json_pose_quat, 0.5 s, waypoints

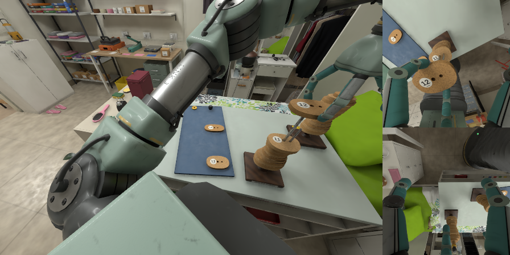R 465 -369 431, 0 0 -100, 0 100 0, 142, tips 0 -82 147, 71 41 147, -71 41 147. L 508 -16 349, -1 1 -100, 51 -86 -1, 120, tips 0 112 126, 41 -22 147, -41 -22 147. Base. Head 43 45. Camera 85 53 541, 51 48 -71, 68 -73 0
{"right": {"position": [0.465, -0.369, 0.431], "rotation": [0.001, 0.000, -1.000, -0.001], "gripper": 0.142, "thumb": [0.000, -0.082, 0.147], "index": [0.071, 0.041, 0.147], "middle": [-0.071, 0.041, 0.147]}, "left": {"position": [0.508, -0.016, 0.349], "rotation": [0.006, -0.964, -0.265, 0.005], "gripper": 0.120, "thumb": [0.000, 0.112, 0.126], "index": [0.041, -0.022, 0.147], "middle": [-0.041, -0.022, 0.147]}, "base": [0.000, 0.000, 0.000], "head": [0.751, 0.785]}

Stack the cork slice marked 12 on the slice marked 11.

{"left": {"position": [0.508, -0.016, 0.278], "rotation": [0.018, -0.964, -0.264, 0.007], "gripper": 0.106, "index": [0.017, -0.019, 0.142], "middle": [-0.016, -0.019, 0.142]}}
